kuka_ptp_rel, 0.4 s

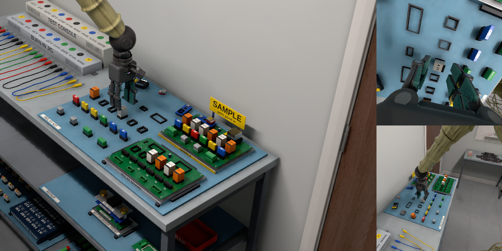R joints 129 -6 -12 97 22 -35 72, 781 -272 77, -1 0 -100, -100 6 1, 48. Torso joints 701. Base. Camera -365 -1565 1147, 63 54 -56, 68 -73 6

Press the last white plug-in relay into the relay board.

PTP_REL {A1 -2.21, A2 0.33, A3 0.40, A4 -0.40, A5 0.37, A6 1.95, A7 -0.23}
